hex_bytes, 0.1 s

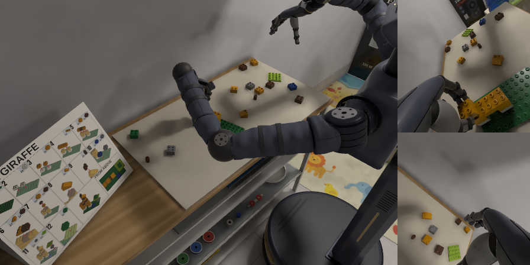R 345 591 1162, 0 100 0, -71 0 70, 96, tips 15 -12 123, 21 106 124, 4 106 125, -13 107 122, -28 104 102. L 17 787 979, 0 100 0, -53 0 -85, 26, tips 16 -26 124, 23 -67 125, 6 -66 125, -10 -42 56, -22 -41 51. Camera 889, 0 70 72, 100 0 0

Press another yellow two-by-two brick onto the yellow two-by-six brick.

800800800800800800000800800800800800800800800800800800800800800800800800800800800800E23800800800800800800800800800800800800800800800
